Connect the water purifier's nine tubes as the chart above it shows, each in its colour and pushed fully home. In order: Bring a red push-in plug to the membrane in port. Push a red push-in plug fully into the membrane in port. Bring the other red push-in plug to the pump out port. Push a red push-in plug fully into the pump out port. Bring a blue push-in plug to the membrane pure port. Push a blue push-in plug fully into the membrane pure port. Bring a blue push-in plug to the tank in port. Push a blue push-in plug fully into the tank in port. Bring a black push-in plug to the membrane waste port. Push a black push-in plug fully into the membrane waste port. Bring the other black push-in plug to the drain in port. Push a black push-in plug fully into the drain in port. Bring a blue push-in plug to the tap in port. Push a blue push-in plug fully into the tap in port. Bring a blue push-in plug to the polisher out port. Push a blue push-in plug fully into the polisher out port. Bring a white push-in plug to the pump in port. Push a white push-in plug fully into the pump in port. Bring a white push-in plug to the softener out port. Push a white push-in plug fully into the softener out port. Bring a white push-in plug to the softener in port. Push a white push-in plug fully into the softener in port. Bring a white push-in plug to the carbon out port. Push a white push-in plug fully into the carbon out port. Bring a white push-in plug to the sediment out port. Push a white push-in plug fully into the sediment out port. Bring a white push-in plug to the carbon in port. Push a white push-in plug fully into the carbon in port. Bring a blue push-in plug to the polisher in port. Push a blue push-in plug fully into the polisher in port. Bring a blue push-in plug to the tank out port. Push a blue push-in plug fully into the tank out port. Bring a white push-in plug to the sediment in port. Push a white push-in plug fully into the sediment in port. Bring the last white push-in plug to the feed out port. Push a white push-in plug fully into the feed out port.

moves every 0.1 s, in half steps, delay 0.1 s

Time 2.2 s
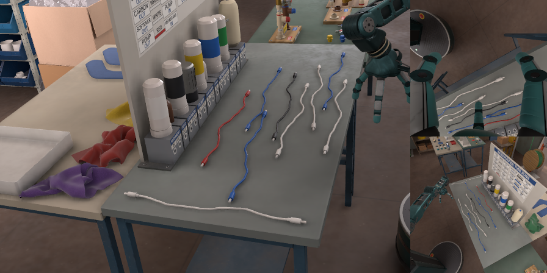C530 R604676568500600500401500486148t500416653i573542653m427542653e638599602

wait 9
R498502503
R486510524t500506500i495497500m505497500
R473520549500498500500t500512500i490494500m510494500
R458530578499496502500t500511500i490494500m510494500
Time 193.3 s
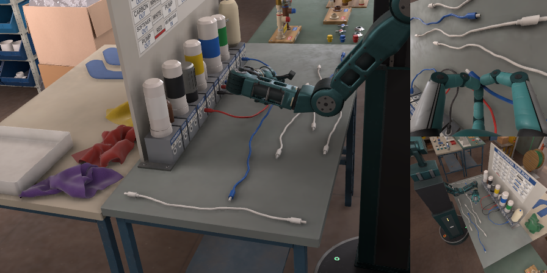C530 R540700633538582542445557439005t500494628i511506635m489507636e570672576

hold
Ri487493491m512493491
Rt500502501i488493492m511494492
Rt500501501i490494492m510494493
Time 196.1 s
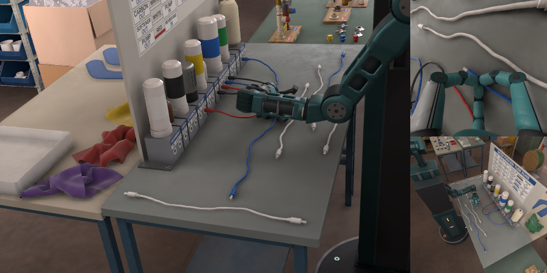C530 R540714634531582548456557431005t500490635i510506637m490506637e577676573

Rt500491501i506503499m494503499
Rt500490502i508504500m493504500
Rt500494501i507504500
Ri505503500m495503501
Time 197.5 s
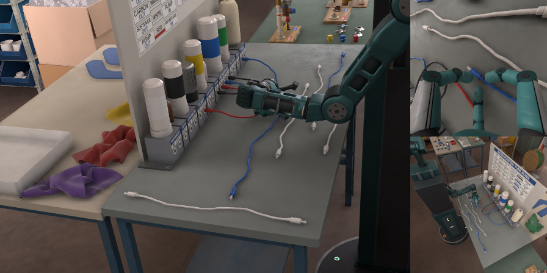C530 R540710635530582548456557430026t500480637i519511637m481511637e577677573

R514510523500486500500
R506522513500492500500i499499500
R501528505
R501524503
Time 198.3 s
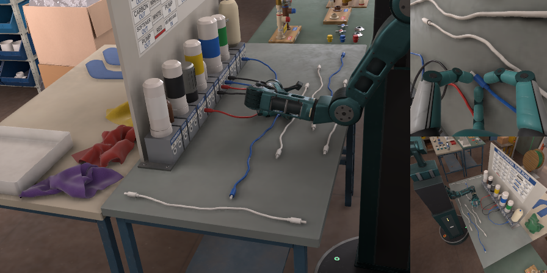C530 R542714639526582551462557427023t500480637i517510636m483510636e582679573

Rt500505499i496498500m504498500
Rt500505500
R503510499501500498500i497498501m504498501
Rt500503501i497498501m504498501
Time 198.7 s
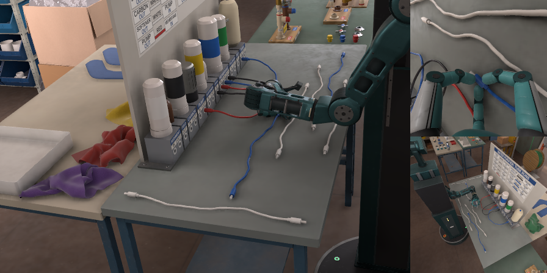C530 R542714639525583550462556427015t500485636i514508636m486508636e582679573

Rt500500499i498499499m502499499
R503510502t500506495i490494492m510494492
Rt500513489i482490483m518490483
Rt500514488i479488480m521488479
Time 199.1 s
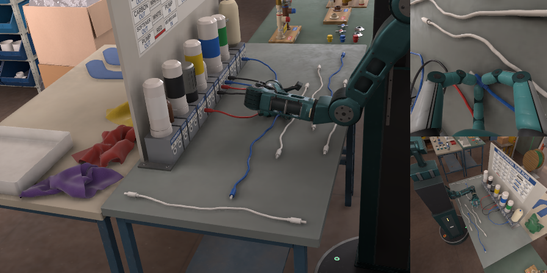C530 R542714639526582551462557427012t500488634i513508636m487508636e582679573

Rt500509494m521488479
R503506502t500500503i480489481m520489481
R503492502t500498505i482489484m518489484
R502474501t500496506i483490486m517490486
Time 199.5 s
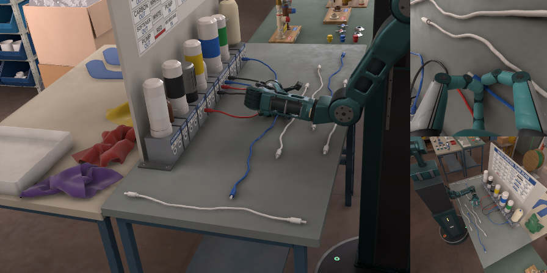C530 R542714639526582550463557427003t500499624i513507635m487507635e582679573

R499452502i484491487m515491487
R500440500t500495506i486492488m514492488
R500446500t500495506i487493489m513493489
R500460500t500495506i488493490m512493490
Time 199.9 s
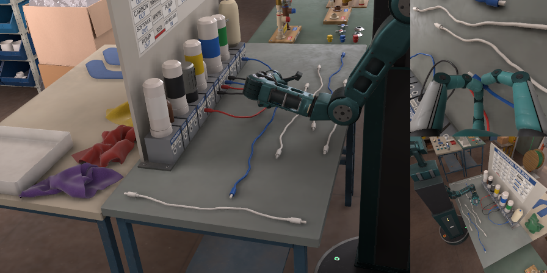C530 R542704639526582551463557427004t500497626i513507636m487507636e581679573

R500480500
hold
Rt500498503i487493489m513493489
hold
Rt500500502i486492488m514492488
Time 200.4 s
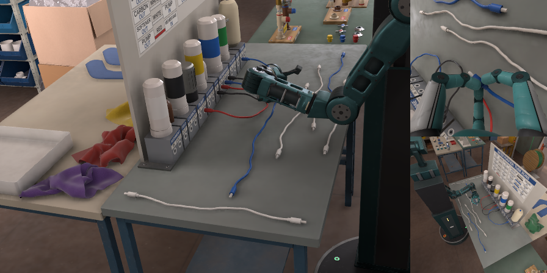C530 R542701639526582551463557427006t500495628i513507636m487507636e580678574

hold
B495500500
B485500501
Rt500499503 B474500501
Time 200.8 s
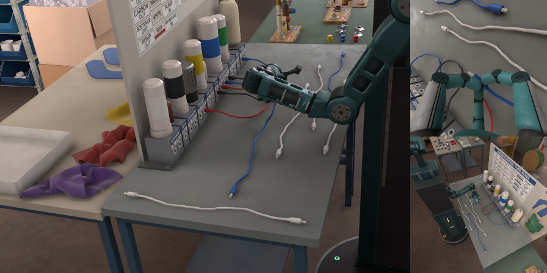C530 R542700640526582551463557427006t500495628i513507636m487507636e581678574

R503500507 B465500502
B456500503
Rt500498503i487492489m513492489 B447500503
B441500503
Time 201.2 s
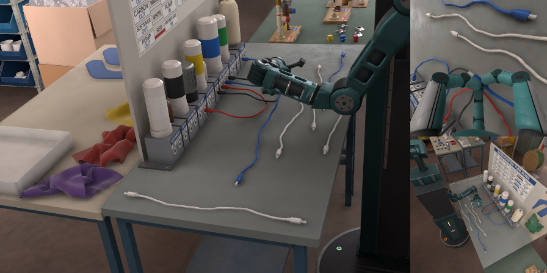C530 R547700652526582551463557427006t500495628i513507636m487507636e586678587

Ri487493489m513493489 B436500504
B433500504
B431500504
B431500504
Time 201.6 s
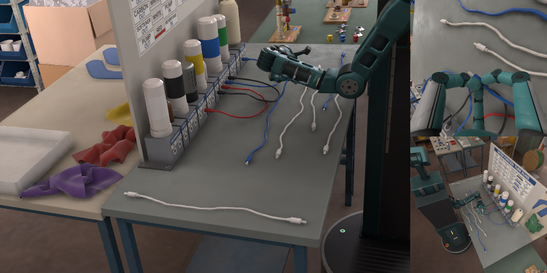C530 R557700680525582551464557426006t500495629i513507636m487507636e595678612

Rt500499502 B432500504
B436500504
B441500504
B447500503
